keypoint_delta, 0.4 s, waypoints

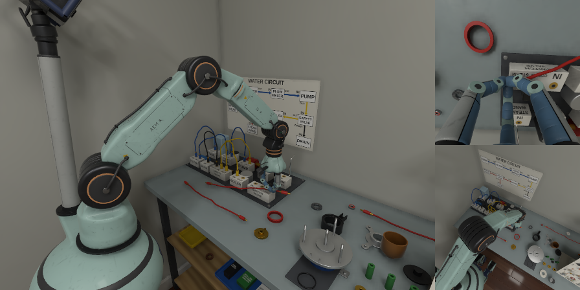R 194 518 785, 0 100 -1, -27 1 96, 0, tips 0 -8 147, 5 0 145, -9 6 148. Base. Camera 590, -2 38 93, 100 5 0

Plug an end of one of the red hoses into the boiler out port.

R502505499502500500502500500t500494498i505506500m499499497 B500500500
